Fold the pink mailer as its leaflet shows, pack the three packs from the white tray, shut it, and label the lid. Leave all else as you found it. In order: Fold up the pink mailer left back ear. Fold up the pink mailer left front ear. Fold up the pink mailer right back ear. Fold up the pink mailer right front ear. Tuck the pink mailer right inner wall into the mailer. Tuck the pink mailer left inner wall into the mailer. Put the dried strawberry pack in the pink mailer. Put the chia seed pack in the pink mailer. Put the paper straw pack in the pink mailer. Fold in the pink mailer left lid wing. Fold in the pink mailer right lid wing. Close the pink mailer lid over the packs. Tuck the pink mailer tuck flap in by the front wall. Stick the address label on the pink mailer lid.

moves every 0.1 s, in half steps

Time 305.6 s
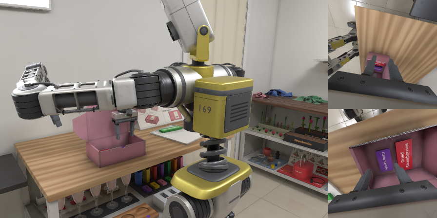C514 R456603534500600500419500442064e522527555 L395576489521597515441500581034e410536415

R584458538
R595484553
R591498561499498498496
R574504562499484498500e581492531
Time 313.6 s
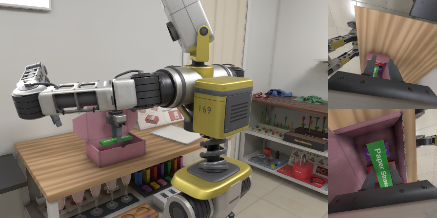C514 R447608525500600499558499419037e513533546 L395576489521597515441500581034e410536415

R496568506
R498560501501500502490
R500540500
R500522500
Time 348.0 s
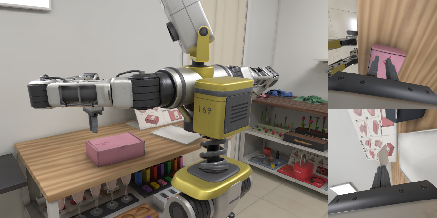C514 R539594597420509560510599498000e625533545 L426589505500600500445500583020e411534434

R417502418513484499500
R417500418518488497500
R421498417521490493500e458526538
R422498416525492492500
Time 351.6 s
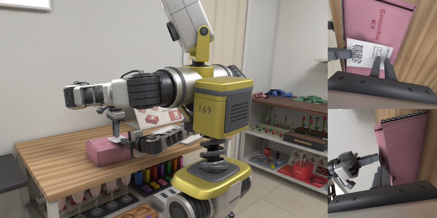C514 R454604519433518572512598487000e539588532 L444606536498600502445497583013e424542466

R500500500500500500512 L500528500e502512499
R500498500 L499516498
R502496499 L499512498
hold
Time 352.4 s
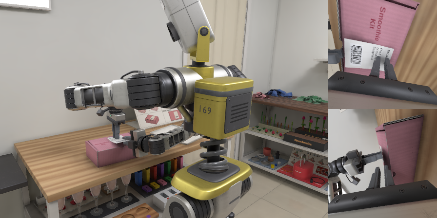C514 R458602515433517572512598487012e540589531 L444607536498600503445497583013e424544466

R546478511503500503500e542510512 L502488495
R549476523504500505500e563516510 L515482478
R549478527504500505500e565512514 L525484461
R548482531504500505500 L524500464
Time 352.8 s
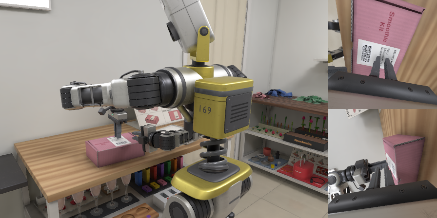C514 R469597520433514573509599490012e551592534 L448605530498600503445496583013e422542463

R545484533503500503500 L514514477
R545486535503500503500 L507522491
R546488537503500503540 L501520497
R544490537504500505540 L500502500
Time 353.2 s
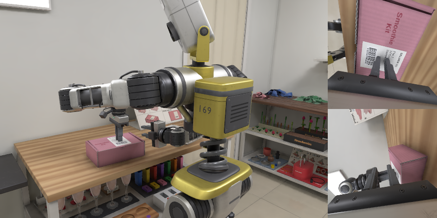C514 R477594527432511573507599492026e562589541 L449607528498600503444497583013e421544461

R543492538504500505534e547474534 L503490497
R543492538506500504500e547470534 L515482478
R542492536 L525482461
R534496529503500501500 L522498465
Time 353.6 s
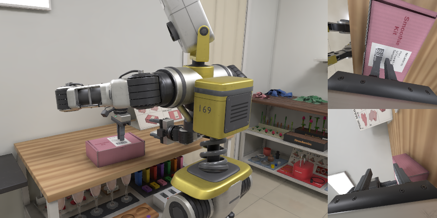C514 R486593535432507573505600495060e572583548 L452605524498600503445497583013e420543459

R525496522 L515514478
R512498512501500502500 L507524491
L503520497
L500502500
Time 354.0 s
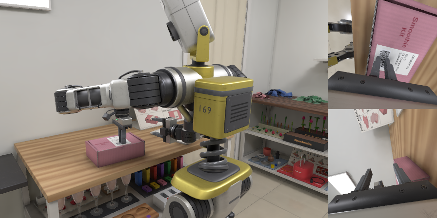C514 R490592538431505573503600496060e577581550 L454608521498600503444496583013e419545457

L497484499500500500540
L489458496500500500540
L479438492500500500540
L459436481500500500531
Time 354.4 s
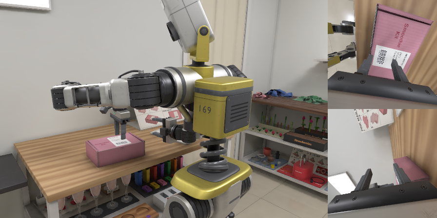C514 R490592538431505573503600496060e577581550 L451598520498600503445496583053e418541455

L436446469
L422456462
L420462460e477474436
L419464459e481472441
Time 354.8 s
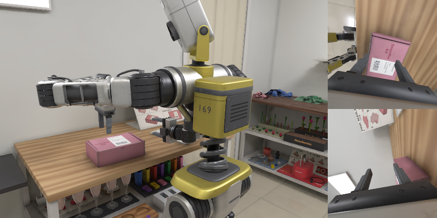C514 R490592538431505573504600496060e577581550 L436590513498600503444497583073e413535443

Re499500503 L422466460
L441474469
L459480481
L478492490
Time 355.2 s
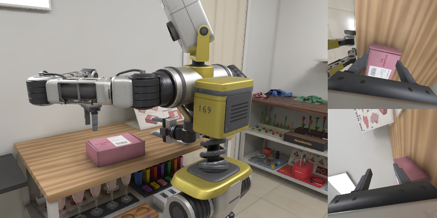C514 R490592538431505573503600496060e576581550 L423584505498600503444497583080e410531433

hold
L497500499
hold
hold
hold
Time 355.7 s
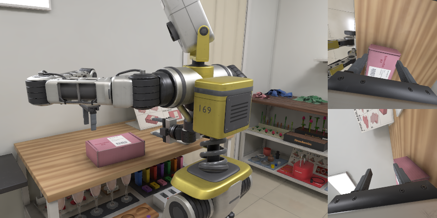C514 R490592538431505573504600496060e576581550 L422583505498600503444497583080e410531433

hold
hold
hold
hold
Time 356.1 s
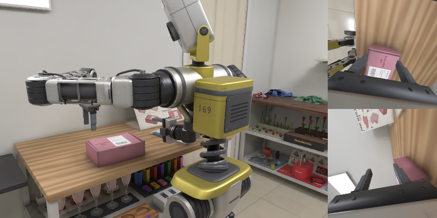C514 R490592538431505573504600496060e576581550 L422583505498600503444497583080e410531433

hold
hold
hold
hold
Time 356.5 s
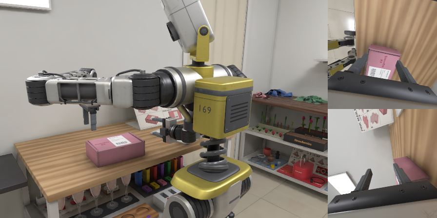C514 R490592538431505573504600496060e576581550 L422583505498600503444497583080e410531433

done
